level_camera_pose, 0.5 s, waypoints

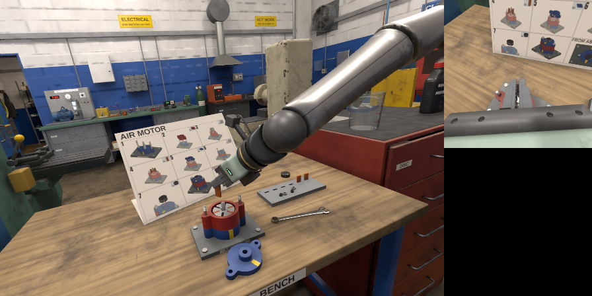R -36 232 466, -63 63 46, 59 0 81, 4. Base. Camera 377, -3 29 96, 99 11 0
R491558366437563546559500581004 B500500500

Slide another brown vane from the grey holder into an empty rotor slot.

R489563365439564547561500579000
